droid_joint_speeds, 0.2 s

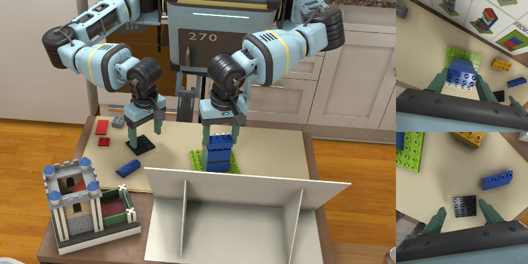R joints 103 41 -75 106 81 -98 16, 496 -189 57, 1 -1 -100, 74 -67 1, 77. L joints 134 7 -108 70 111 -82 72, 569 18 129, 0 1 -100, 24 -97 -1, 62. Torso joints 402. Base. Camera 1503 -31 956, -76 -1 -65, -6 100 5

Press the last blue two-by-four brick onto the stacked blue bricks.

[-0.12, 0.14, 0.01, 0.12, -0.08, 0.07, 0.40, 0.30, 0.00, 0.00, 0.00, 0.00, 0.00, 0.00, 0.00, 0.52, 0.000, 0.000, 0.000, 0.00]
